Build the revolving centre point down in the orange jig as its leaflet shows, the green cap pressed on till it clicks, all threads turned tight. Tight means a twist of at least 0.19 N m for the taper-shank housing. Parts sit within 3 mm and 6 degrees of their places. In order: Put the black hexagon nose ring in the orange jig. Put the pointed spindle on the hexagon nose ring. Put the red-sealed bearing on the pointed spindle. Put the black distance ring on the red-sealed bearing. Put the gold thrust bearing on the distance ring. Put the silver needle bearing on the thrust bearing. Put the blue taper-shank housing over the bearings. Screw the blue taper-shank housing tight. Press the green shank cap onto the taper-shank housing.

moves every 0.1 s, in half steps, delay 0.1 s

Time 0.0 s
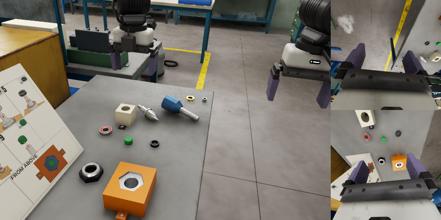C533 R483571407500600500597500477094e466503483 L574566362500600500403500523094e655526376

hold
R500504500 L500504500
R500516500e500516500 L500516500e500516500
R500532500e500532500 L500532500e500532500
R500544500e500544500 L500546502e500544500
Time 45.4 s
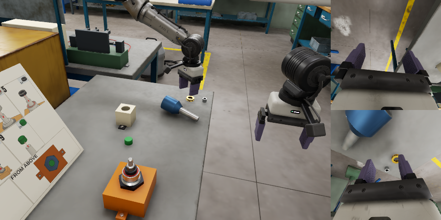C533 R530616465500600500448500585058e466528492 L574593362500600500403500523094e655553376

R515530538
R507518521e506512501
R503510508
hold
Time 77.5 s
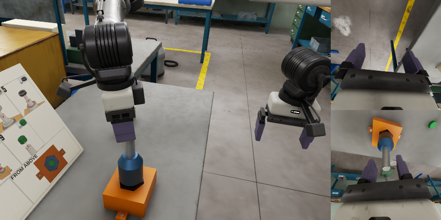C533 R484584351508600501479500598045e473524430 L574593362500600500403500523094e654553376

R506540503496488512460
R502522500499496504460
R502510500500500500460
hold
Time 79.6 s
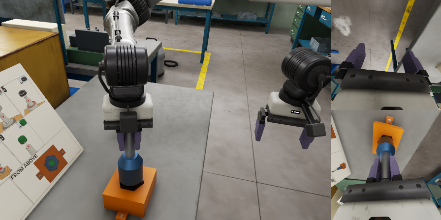C533 R485591351500600500600500505022e477533431 L574593362500600500403500523094e655553376

R500500502500608500500
R500500502500608500500
R502498502500610500500
R502498502500610500500e508512503
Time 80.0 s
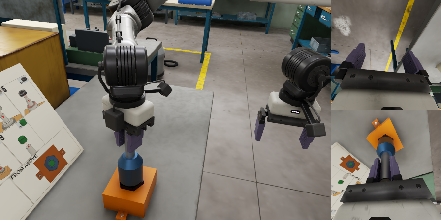C533 R485591351500600500575500433022e479537432 L574593362500600500403500523094e655553376

R502498502500608498500
R500498502500608498500
R502498502500608498500
R502498502500610500500
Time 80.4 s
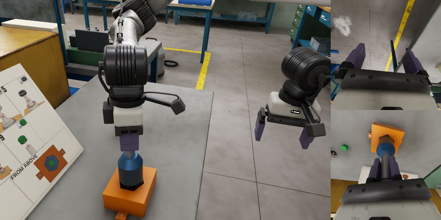C533 R485591351500600500516500401022e481540432 L574593362500600500403500523094e655553376

R502498500500610498500
R502498500500606498500e512516500
R502498500500590500500
R502498502500572500513
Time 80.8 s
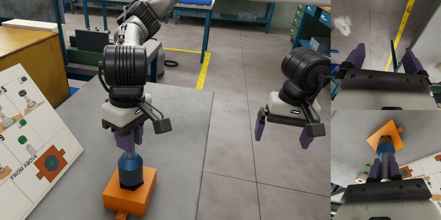C533 R485591351500600500442500418022e484544433 L574593362500600500403500523094e654553376

R500498500500542500500
hold
R500498500
hold
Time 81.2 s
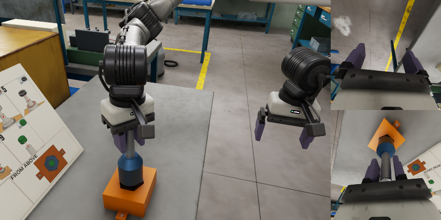C533 R485591351500600500419500442035e486546433 L574593362500600500403500523094e655553376

hold
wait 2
R500500500500472500500
R500500500500440500500
R500500500500412500500
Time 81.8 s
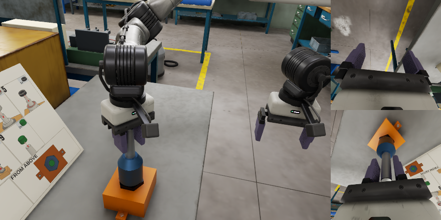C533 R486591351500600500423500436035e485546433 L574593362500600500403500523094e655553376

R500500500500398500500
R500500500500390500500e480474499
R500500500500388500500
R500500500500388500500
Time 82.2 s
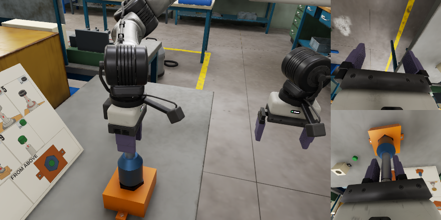C533 R486591351500600500492500400035e482542433 L574593362500600500403500523094e655553376

R500500500500388500500
R500500500500388500500
R498498500500388500500
R500500500500388500500
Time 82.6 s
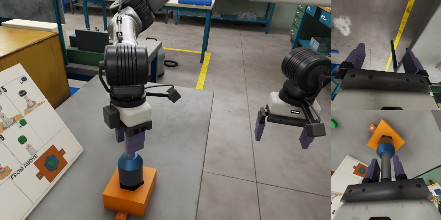C533 R486591351500600500567500425035e479538432 L574593362500600500403500523094e655553376

R500500500500388500500
R502500500500388500500e489478494
R500500500500388500500
R498498500500388500500
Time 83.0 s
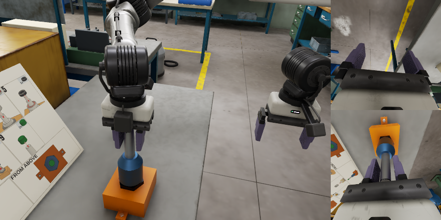C533 R486591351500600500600500497035e477534432 L574593362500600500403500523094e655553376

R500500500500388500500
R500500500500388500500
R500500500500388500500
R500498500500388502500
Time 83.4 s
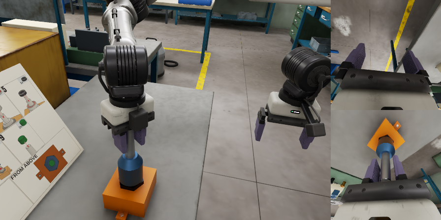C533 R485591351501600500571500570035e476531431 L574593362500600500403500523094e655553376

R500500500500388502500
R500502500500388500500
R500500500500388500500
R500498500500388500500e492482497
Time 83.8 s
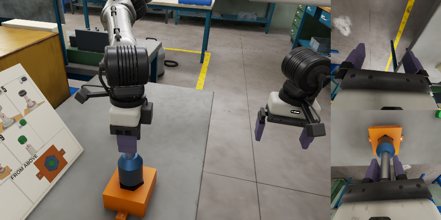C533 R486591351500600500508500600035e475529430 L574593362500600500403500523094e655553376

R500500500500392500465
R500500500500418500500
R500500500500446500500
R500500500500474500500
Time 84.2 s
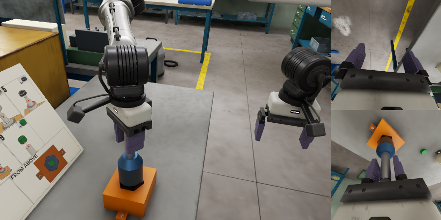C533 R485591351500600500436500577034e474526430 L574593362500600500403500523094e655553376

hold
hold
R500500500500500500500
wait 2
R500500500500530500500
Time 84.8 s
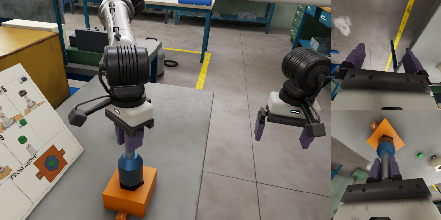C533 R486591351500600500431500572022e474526430 L574593362500600500403500523094e655553376

R500500500500562500500
R500500500500588500500
R500500502500604500500
R500500502500612500500e502506502
